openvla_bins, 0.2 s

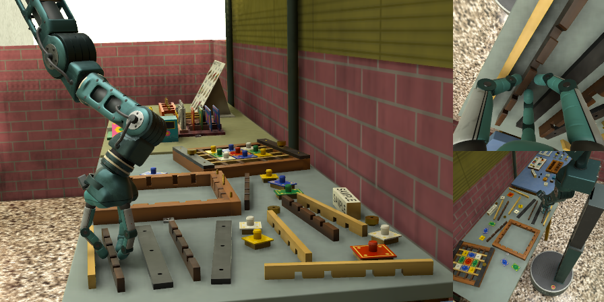R -212 188 1239, 4 98 19, 96 -9 26, 25, tips 0 -22 153, 18 10 152, -17 10 152. Base. Camera 438, -3 -98 -19

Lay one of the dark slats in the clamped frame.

128 129 128 128 128 128 30 128 130 128 126 127 128 130 127 127 128 128 128
